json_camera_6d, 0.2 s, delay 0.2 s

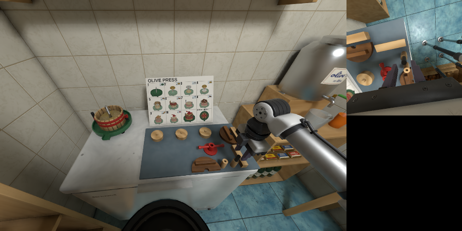R 281 156 479, 0 76 65, 10 65 -76, 36. Base. Head -8 41. Camera 549, 0 -76 -65
{"arm": {"position": [0.281, 0.156, 0.479], "rotation": [0.995, -0.068, 0.074, 0.100, 0.648, -0.755], "gripper": 0.036}, "base": [0.000, 0.000, 0.000], "head": [-0.140, 0.714]}

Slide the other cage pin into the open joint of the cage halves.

{"arm": {"position": [0.281, 0.184, 0.503], "rotation": [0.994, -0.067, 0.086, 0.109, 0.648, -0.754], "gripper": 0.036}, "base": [0.000, 0.000, 0.000], "head": [-0.140, 0.714]}
